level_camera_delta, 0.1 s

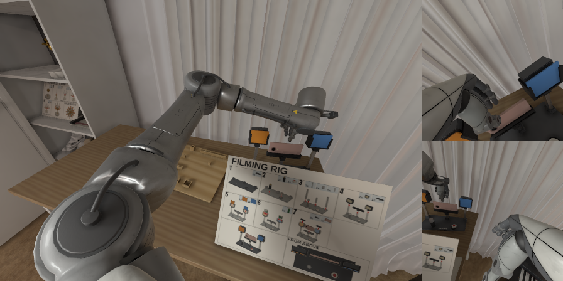R 529 264 206, -26 95 13, 56 4 83, 104, tips 9 -10 133, 25 112 135, 7 113 135, -11 113 131. L 346 373 605, 1 100 6, -15 6 -99, 22, tips 15 -31 134, 26 -69 136, 7 -69 135, -11 -45 65. Base. Head 46 33. Camera 584, 0 55 84, 100 0 0

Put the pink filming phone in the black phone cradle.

R500500500 L496463471500500500504t499501500i501497500m500497500r500501505 B500500500
